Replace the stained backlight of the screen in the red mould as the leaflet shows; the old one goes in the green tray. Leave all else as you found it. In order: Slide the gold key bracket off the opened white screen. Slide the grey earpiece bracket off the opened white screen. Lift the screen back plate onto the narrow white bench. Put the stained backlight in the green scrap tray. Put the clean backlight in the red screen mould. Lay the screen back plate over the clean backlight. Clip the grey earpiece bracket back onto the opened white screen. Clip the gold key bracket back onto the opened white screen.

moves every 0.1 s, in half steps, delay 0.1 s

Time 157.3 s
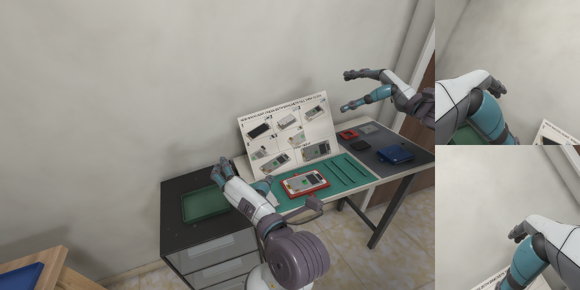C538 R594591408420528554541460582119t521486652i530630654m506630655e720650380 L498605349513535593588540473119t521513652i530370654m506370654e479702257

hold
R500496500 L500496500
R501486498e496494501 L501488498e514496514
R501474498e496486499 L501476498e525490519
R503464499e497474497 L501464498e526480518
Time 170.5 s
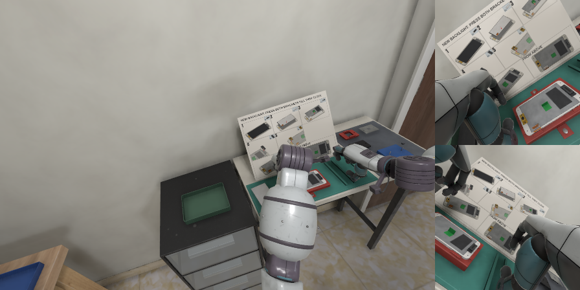C538 R593663391490589544472455585027t525525634i525591635m509554593e720645357 L535663384500600500515500401019t524469633i525414635m508446593e502663264

R501500498 L500510500
hold
hold
L508516501499500497500e499502496
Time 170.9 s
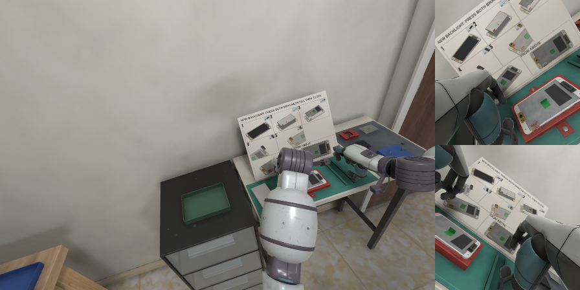C538 R593663390490589544472455585027t525525634i525591635m509554593e720645356 L535665384500600500515500401019t524469633i525414635m508446593e502664263

L516530502499502496500
L518542502
L516544502499502497500
L510536501
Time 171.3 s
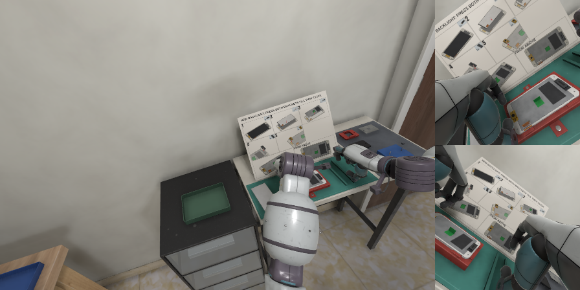C538 R593663390490589544472455585027t525525634i525591635m509554593e720645356 L538672385502600500514499401019t524469633i525414635m508446593e503665261

L504526501
L500520500
L498518499
hold
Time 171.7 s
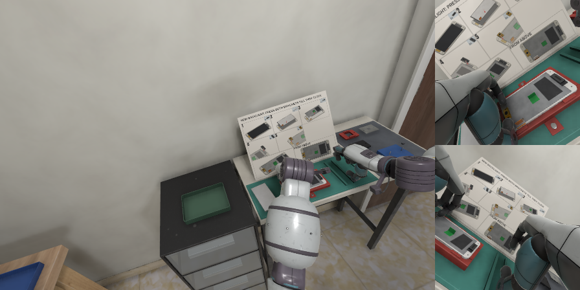C538 R593663390490589544472455585027t525525634i525591635m509554593e720645356 L539677385502600499513499401019t524469633i525415634m508446593e505668260

hold
L500510500
Li500500502
Lt500499500
Lt500496500i500504501
hold
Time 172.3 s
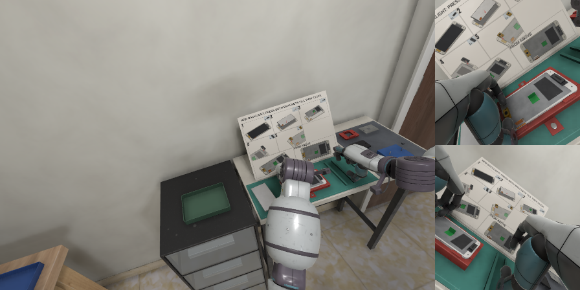C538 R593663390490589544472455585027t525525634i525591635m509554593e720645356 L539677385502600500513500401018t524469633i526415634m508446593e505668260

Lt500496500i500504501
Lt500501500i500504501
Lt500502500
Li500504501
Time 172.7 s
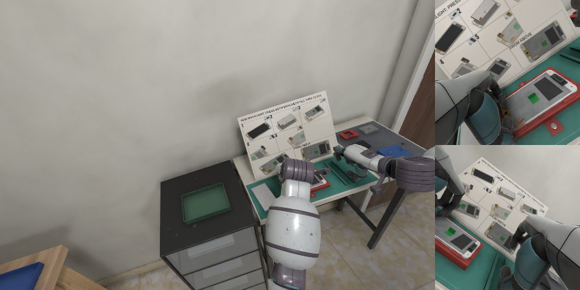C538 R593663390490589544472455585027t525525634i525591635m509554593e720645356 L539677385502600500513500401014t524466633i526419634m508446593e505668260

Li500504501
L499510497
Li500504501
hold
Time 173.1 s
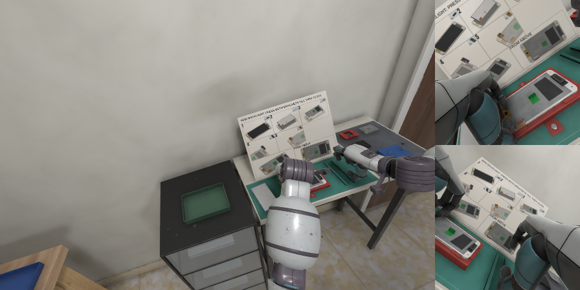C538 R593663390490589544472455585027t525525634i525591635m509554593e720645356 L539677385502600500513500401013t524467633i526423634m508446593e505668260

Li500504501
hold
Lt500498500i500501500
Lt501494498i501504498m500500497
Lt501490497i502508496m500501496
Lt501490497i502510496
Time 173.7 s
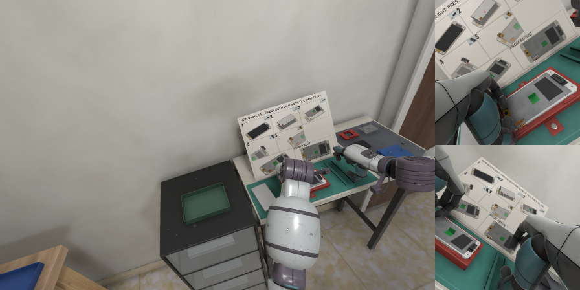C538 R593663390490589544472455585027t525525634i525591635m509554593e720645356 L539677385502600500513500401010t524465633i527424634m508445591e505668260

Lt500491497i501510497m500500496
Lt500494499i500507499m500500496
Lt500497499i500504499m500500496
Lt500499500i500502500m500500497
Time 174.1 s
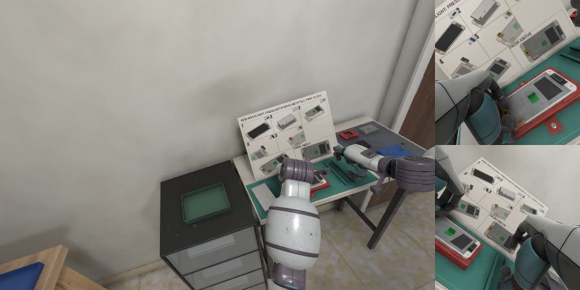C538 R593663390490589544472455585027t525525634i525591635m509554593e720645356 L539677385502600500513499401006t524463632i527427634m509446586e505668260

Li500501500m500499499
L498506499t500501500i500501500m500500501
L498502499i500501500
L500500500i500499500
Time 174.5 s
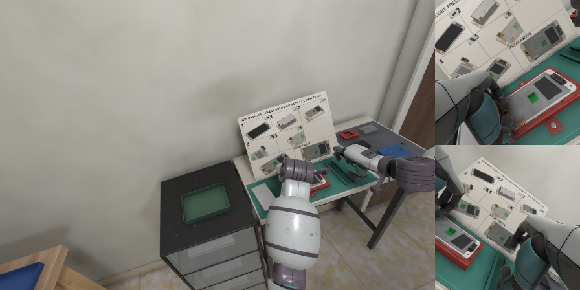C538 R593663390490589544472455585027t525525634i525591635m509554593e720645356 L539677385502600499513499401007t524463632i527426634m509446585e505668260

L500500500t500501500
Lt500502500i500498500
Lt500505500i499496500
Lt500509502i498489501m500500503
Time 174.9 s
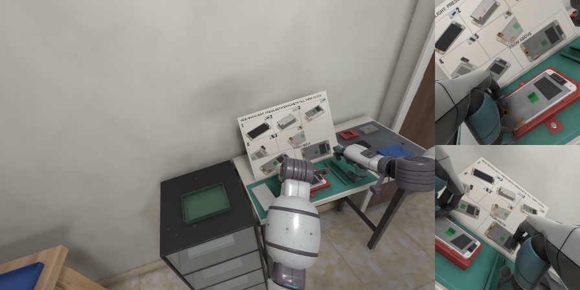C538 R593663390490589544472455585027t525525634i525591635m509554593e720645356 L539677385502600499513499401008t524464632i527426634m509446586e505668260

Lt500507501i498486501m500500505
L500498500504498499500t500502501m500500505
L500496500506498500500i499493501m500499504
L501496498506498500500t500498500i500499500
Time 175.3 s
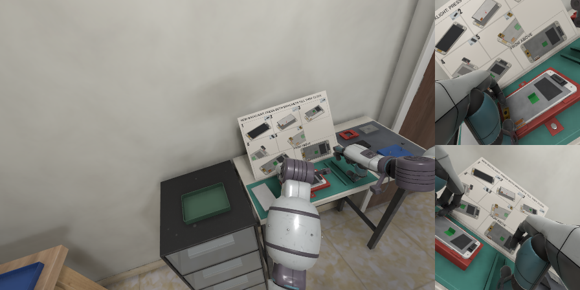C538 R593663390490589544472455585027t525525634i525591635m509554593e720645356 L539677385502600501514501401022t524471633i525412635m509446591e505668259

L501494498506498502500i500503500
Lm500500501
L500500500502500501500
hold
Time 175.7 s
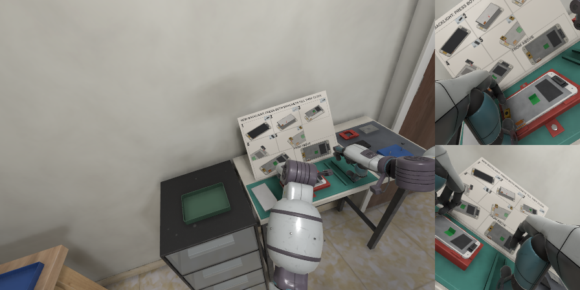C538 R593663390490589544472455585027t525525634i525591635m509554593e720645356 L539676385501600504515504401020t524469633i525414635m509445593e505669258

hold
Li500501500
Lt500497500i500504500
hold
Lt500496500i500504500
Li500504500
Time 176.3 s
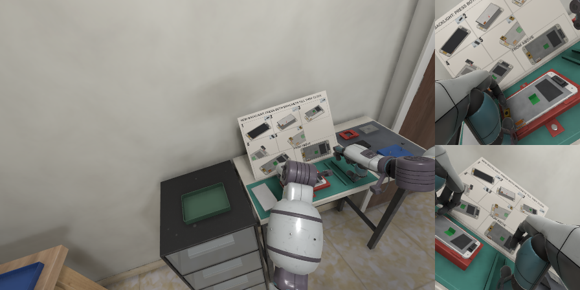C538 R593663390490589544472455585027t525525634i525591635m509554593e720645356 L539676385501600505515504401016t524467633i526417635m509446593e505669257

Lt500498500i500504500
Lt500498500i500504500
Lt500497500i500504500
Lt500497500i500505500
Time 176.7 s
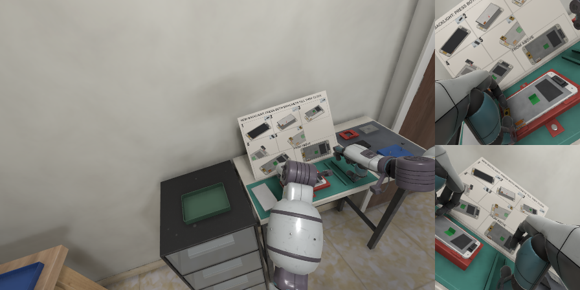C538 R593663390490589544472455585027t525525634i525591635m509554593e720645356 L539676385501600505515504401011t524465633i526421635m509446593e505669257

Lt500497500i501505500
Lt500497500i501505500
Lt500497500i501505500
Lt500496500i500505500
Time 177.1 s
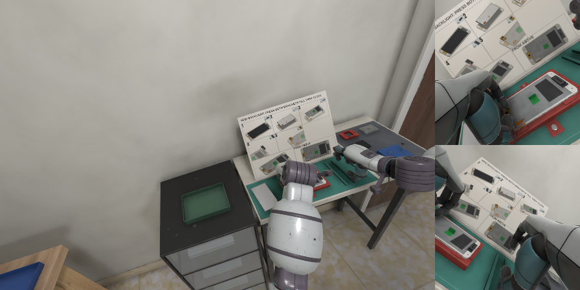C538 R593663390490589544472455585027t525525634i525591635m509554593e720645356 L539676385502600505515504401005t524461633i527427635m509446593e505669257

Lt500496500i500505500
Lt500499499i500501499
Lt501497498i501503498m500500497
Lm500501496
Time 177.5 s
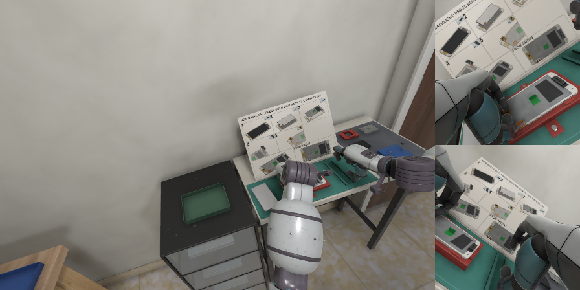C538 R593663390490589544472455585027t525525634i525591635m509554593e720645356 L539676385501600505515505401002t524459634i527430636m509446593e505669258

Lt501496498i501505498
Lm500500496
L500496500m500500496
L500492500m500500496
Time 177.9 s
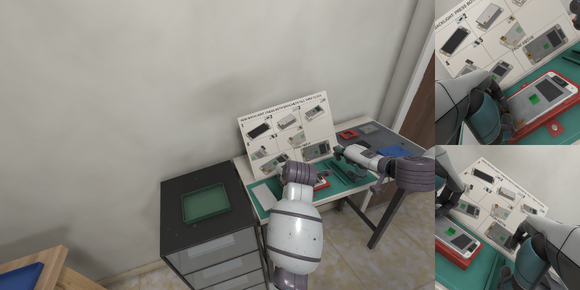C538 R593663390490589544472455585027t525525634i525591635m509554593e720645356 L539676385502600505515504401001t524459633i527430636m509446588e505669257

L500490500m500500496
L501490498
Lm500499497
hold
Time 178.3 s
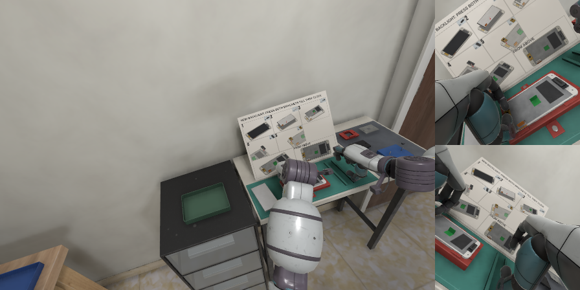C538 R593663390490589544472455585027t525525634i525591635m509554593e720645356 L539674385502600505515504401002t524460633i527430636m509446583e505669258

hold
L482498502500504500500
L461498501500510500500
L449506501500514500500
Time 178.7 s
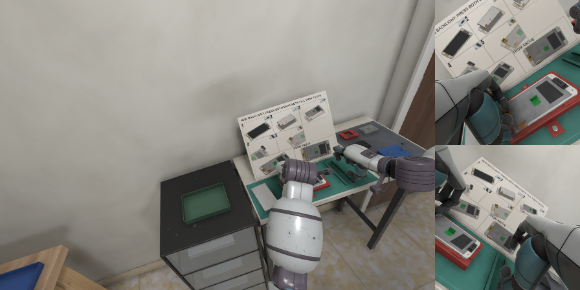C538 R593663390490589544472455585027t525525634i525591635m509554593e720645356 L538674385501600505514504401002t524460633i527430636m509445582e504668258

L449516499500514500500
L467526499
L487532500
L500530500
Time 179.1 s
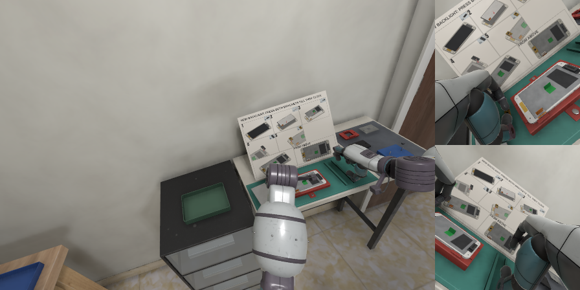C538 R593663390490589544472455585027t525525634i525591635m509554593e720645356 L529677385502600504505504400002t524460633i527430636m509445581e499666254

L500520500
L500512500
L500504500
hold
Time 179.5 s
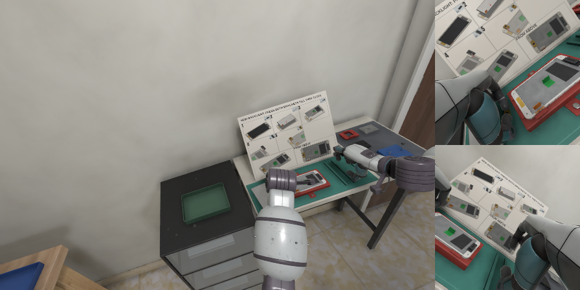C538 R593663390490589544472455585027t525525634i525591635m509554593e720645356 L529681385502600504505504400002t524460633i527430636m509445582e500668252

hold
L500500500t500498499i500502499
R497500501 L500496500t501500500i500501500
R491500501496502501500 L500482500t500501500i500499500
R484500503490502499500 L498464499502502501500t500501500
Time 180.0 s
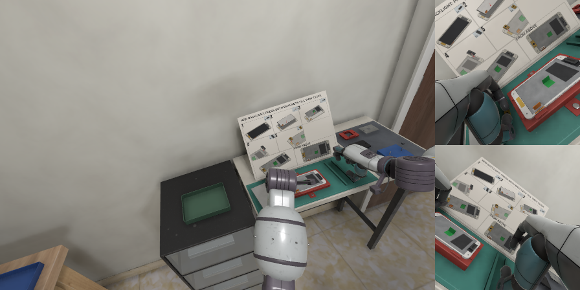C538 R593663390490589544472455585027t525525634i525591635m509554593e720645356 L529681385502600504505504400002t524460633i527430636m509445581e500668252

R471500504482500498500 L492448493510502501500t500502500i500498500
R460500505476498496500 L483444483518504504500t500504500i499493500m500501505
R453498507472500496500 L473456475525506507500i499493500m500500507e473498446
R451498506470500496500 L467470473531506509500t500501500m500500508
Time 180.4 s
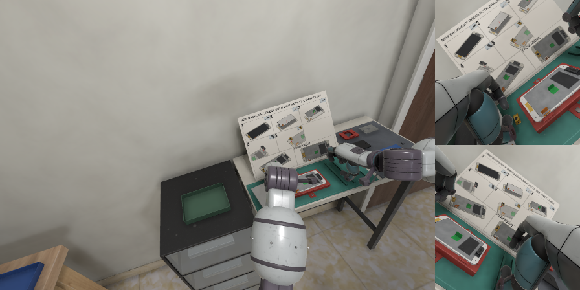C538 R588663391492594533472466590027t525525634i525591635m509554593e712648359 L527671384500599511504511401005t524462633i527427636m509445582e498666250

R450498508470500496500e433506527 L468480471533506510500t500499500m500500506
R452500508472500496500 L468482471535508510500t500498500m500500504
R455504507473500497500 L470484472533508510500
R461512503476498496500 L469486474531506507500m500500501
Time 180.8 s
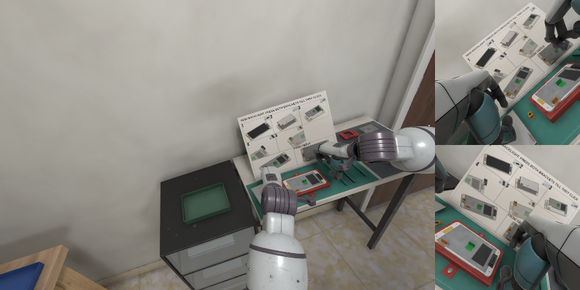C538 R577664391495599511471488595027t525525634i525591635m509554593e698650364 L520665379494594534497534406009t524463633i526422636m509446591e493668234

R476520502486498497500 L478488479526504505500m500500501
R493524502 L484494486518504504500
R502516501 L494496494
R502506501 L498498499504500501500
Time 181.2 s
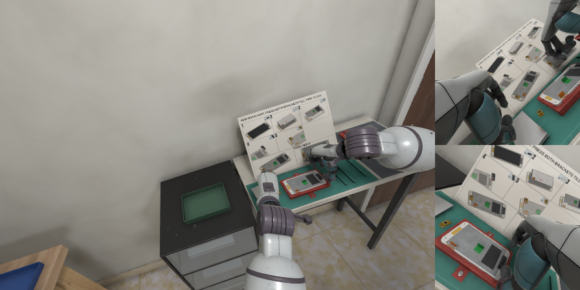C538 R572668391498600500470499595027t525525634i525591635m509554593e691652365 L514662375491585551491551414008t524462633i526422636m509446593e492669220

hold
L500502500500500500500
R500502500
R500516500498500499500
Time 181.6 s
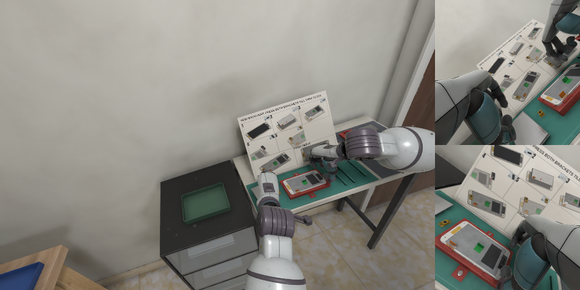C538 R572668392497600500470499595027t525525634i525591635m509554593e691652365 L514662375491585552491551415008t524462633i526422636m509446593e492669219

R501530503
R499532502
R500526500
R500522500499498502500
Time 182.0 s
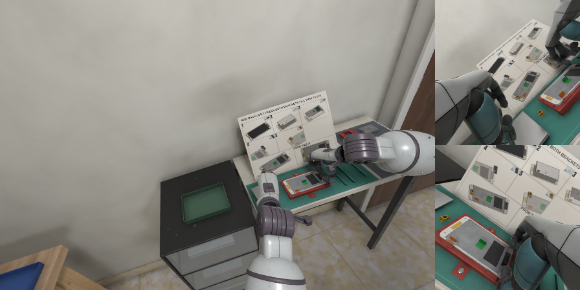C538 R572674392498600499470500595027t525525634i525591635m509554593e692654363 L514662375491585552491551415008t524462633i526422636m509446593e492669219

R500518500e510498497
R502512501500500500500
L499502502
Rt499500500
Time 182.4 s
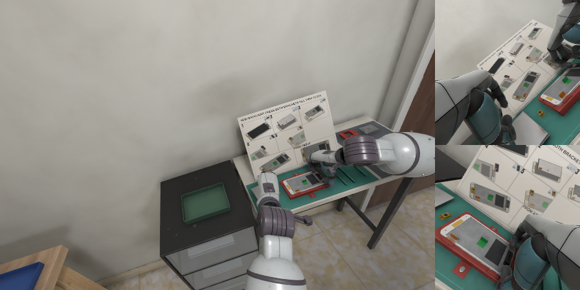C538 R572675392497600500469499595026t525526633i525590634m509554593e693654363 L515662374491585552491551415008t524462633i526422636m509446593e492669219

R500510500i499501501
Rt500502500i500499501
Rt500505500i500496501
hold
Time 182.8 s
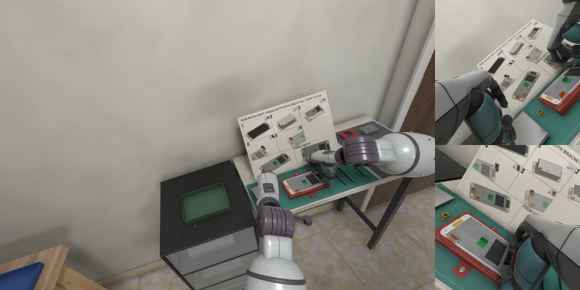C538 R572675392497600500469499595025t524527633i525590634m509554593e693654363 L514662375491585552491551415008t524462633i526422636m509446593e492669219

Ri500496501
Rt500502500i500496501
Rt500497500
Ri500496501
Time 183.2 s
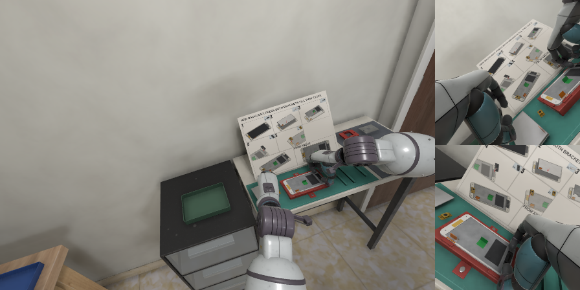C538 R572676392497600500469499595019t524530633i525585634m509554593e693654363 L514662375491585552491551415008t524462633i526422636m509446593e492669219

Ri500496501
hold
Rt500499501i500497501
Ri500497501
Ri500501501
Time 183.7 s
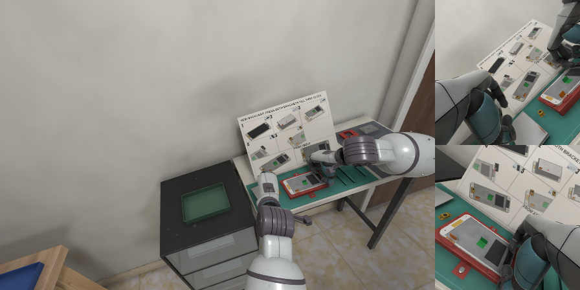C538 R572675392497600500469499595020t524527633i526581634m509554593e693654363 L514662375491585552491551415008t524462633i526422636m509446593e492669219

Rt500505499i500496499m500500498
Rt501511498i502491497m500499496
Rt501514496i502487495
Rt501511497m500500496
Ri502488496m500500496
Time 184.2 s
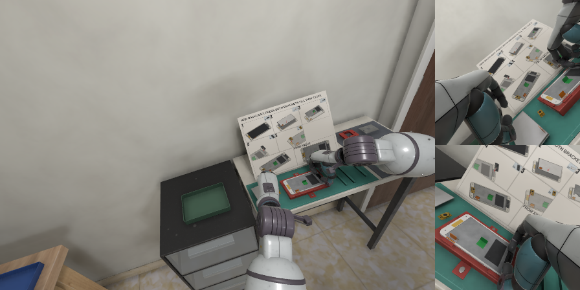C538 R572676392497600499469500595015t524532632i526580634m509554590e693654363 L514662375491585552491551415008t524462633i526422636m509446593e492669219

Rt501507498i502491498m500500496
Rt500503499i501493499m500500496
Rt500501499i500496499m500500498
R500506500i500498500m500500501
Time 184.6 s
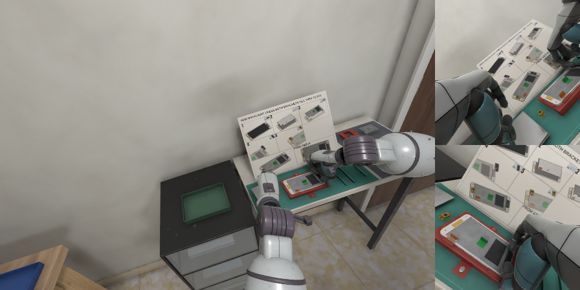C538 R572675392497600499469500595014t525533633i527581635m509554585e693654363 L514662375491585552491551415008t524462633i526422636m509446593e492669219

R500502500t500499500i500500499m500500503
Ri500501500m500500502
Rt500498500
Ri500502500
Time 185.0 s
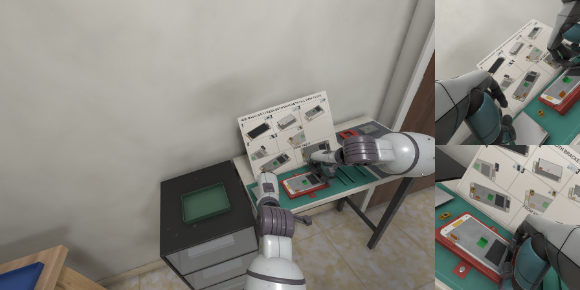C538 R572675392497600499469500595014t524532633i526581634m509554586e693654363 L514662375491585552491551415008t524462633i526422636m509446593e492669219

Rt501495501i500504500
Rt501490502i499511500m500500502
Rt500492501i498511501m500500504
R501498498504504501500t500493500i499506501m500501505
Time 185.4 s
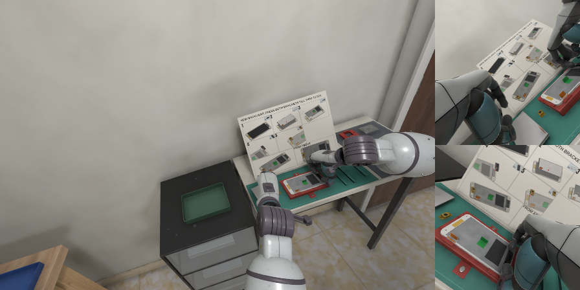C538 R572675392497600499469500595021t524528633i526585634m509554587e693654363 L514662375491585552491551415008t524462633i526422636m509446593e492669220

R501496498506510502500
R501496498508512503500t500499500i500499500m500501502
R500496500506510502500t500503500
Rt500504500m500500501
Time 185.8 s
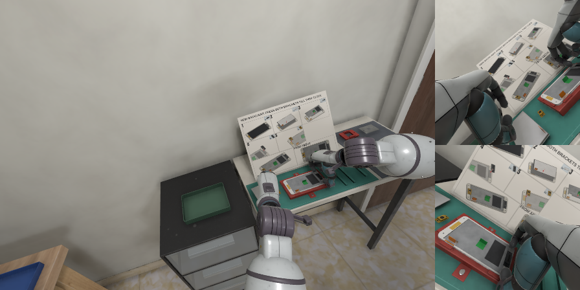C538 R572675392496600503475496597031t524522633i525591635m509555592e692655362 L514662375491585552491551415008t524462633i526422636m509446593e492669219

R500498500503502499500
hold
hold
Rt500502500i500499500
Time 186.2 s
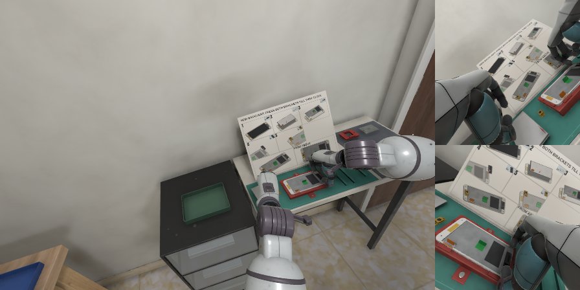C538 R572674392496600505477495597027t524525633i525591635m509555593e691655362 L514662375491585552491551415008t524462633i526422636m509446593e492669219

Rt500505500i501495500
hold
Rt500504500i500495500
Ri500495500
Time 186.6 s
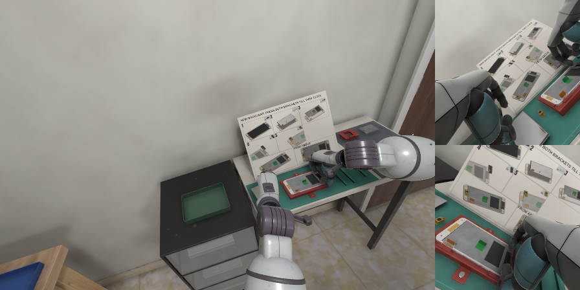C538 R572674392496600505477495597020t524530633i526586635m509555593e691655362 L514662375491585552491551415008t524462633i526422636m509446593e492669219

Rt500502500
Rt500502500i501495500
Rt500503500i501496501
Rt500503500i501496501
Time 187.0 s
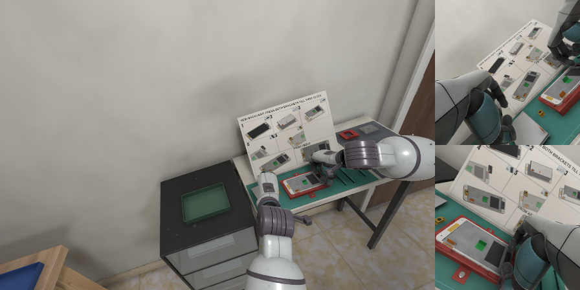C538 R572674392496600505477495597015t525533633i526581635m509555593e691655362 L514662375491585552491551415008t524462633i526422636m509446593e492669219

Rt499503500i500495500
Rt499503500i500495500
Rt500503500i500495500
Rt500504500i500499500
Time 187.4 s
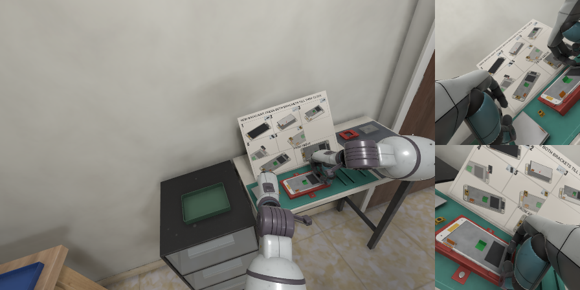C538 R572674392496600505477495597009t524536634i526576636m509555593e691655362 L514662375491585552491551415008t524462633i526422636m509446593e492669219

Rt500500499i500498499
Rt501502498i501496497m500500497
R500502500m500499496
Rt501503499i501495498
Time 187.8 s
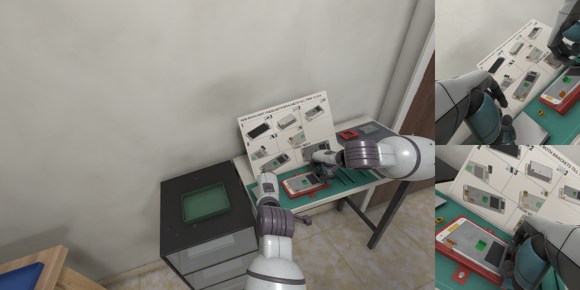C538 R572674392496600505477495597009t524536633i526576636m509555591e691655362 L514662375491585552491551415008t524462633i526422636m509446593e492669219

Rt500504499m500500496
Rm500500496
R500496500m500500496
R500492500m500500496
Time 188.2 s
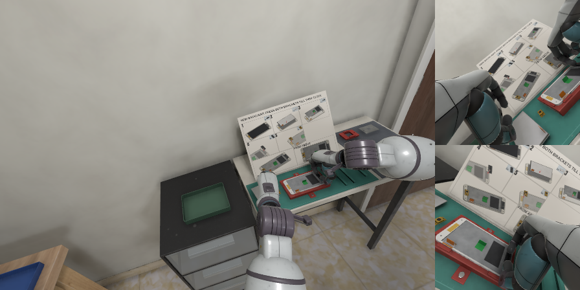C538 R572674392496600505477495597008t524536633i527576636m509554586e691655362 L514662375491585552491551415008t524462633i526422636m509446593e492669219

R500490500
R500490500m500501497
hold
R500498500
